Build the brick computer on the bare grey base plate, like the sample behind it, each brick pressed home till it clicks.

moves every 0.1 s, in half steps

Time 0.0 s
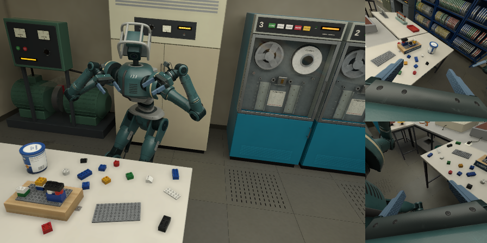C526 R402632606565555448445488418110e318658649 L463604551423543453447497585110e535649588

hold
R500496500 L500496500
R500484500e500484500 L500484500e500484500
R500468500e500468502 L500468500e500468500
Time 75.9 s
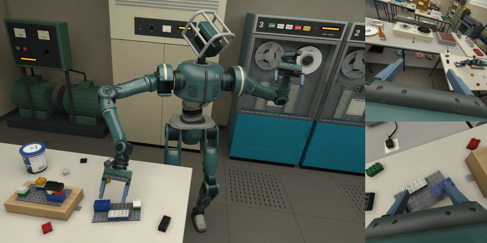C526 R442689437488578438402500519087e416609529 L635577531474543413404497527110e664622607

R466498538500540500500
R464500539500540500500
R466502538502540500500
R464502539502540500500
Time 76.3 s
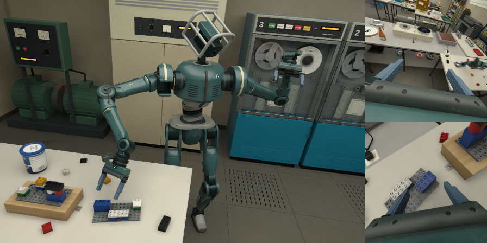C526 R435689446471578444411500546087e414609532 L635577531475543413404497527110e664622607

R466500538500538500500
R465502541500538500500
R467502540502538500500
R467502540502540500500
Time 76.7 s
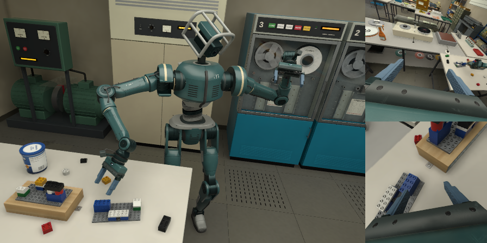C526 R426689455455578457431500572087e413609533 L635577531475543413404497527110e664622607

R467502540500540500500
R467502542500540500500
R467500542500540500500
R469500542500540500500e498496502
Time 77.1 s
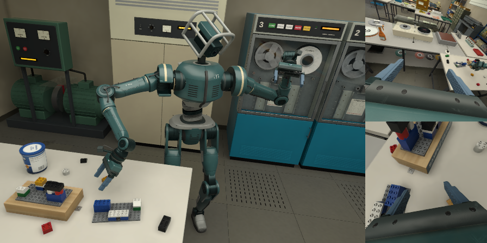C526 R419689464444578472455500589087e413610534 L635577531475543413404497527110e664622607

R469500540502538500500e498496502
R469500540502538500500e498494500
R469502542500540498500
R471500542500540500500
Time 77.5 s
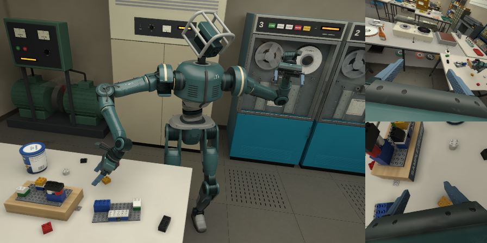C526 R412689473439579489482500598087e412609535 L635577531475543413404497527110e664622607

R471500544500538500500
R471500542500538500500
R471500542500540500500
R473500541500540498500
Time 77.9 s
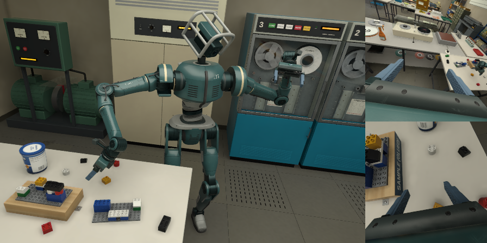C526 R406689482439579507511500599087e411608537 L635577531475543413404497527110e664622607

R471500544500538498500
R471500544500538500500
R473500541500540500500
R473500541500540500500
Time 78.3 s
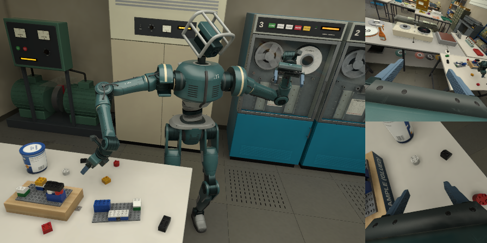C526 R401689490443579522536500593087e410608539 L635577531475543413404497527110e664622607

R473500541500538500500
R475498541500538498500
R477498541500540498500
R475498541500540500500
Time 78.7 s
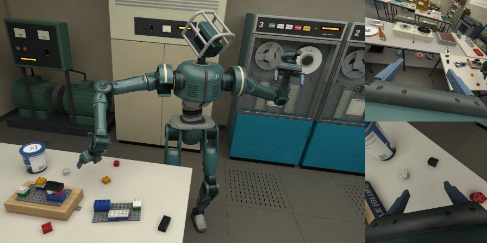C526 R395689500454580539564500577087e408607542 L635577531475543413404497527110e664622607

R475500541500538500500
R475500541500538500500
R476498539500540500500
R476498539500540500500
